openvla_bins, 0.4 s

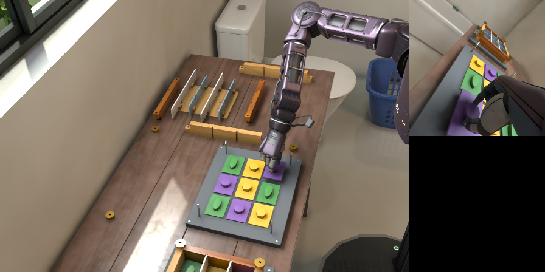R 210 92 1407, 8 73 68, -54 60 -59, 15, tips 13 20 104, 13 56 105, 5 38 53, -8 35 47, -18 35 43. Base. Camera 1076, -7 -74 -67

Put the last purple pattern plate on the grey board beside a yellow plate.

128 131 130 128 128 128 2 128 128 128 128 128 128 128 128 128 128 128 128 128 128 128 128 128 128
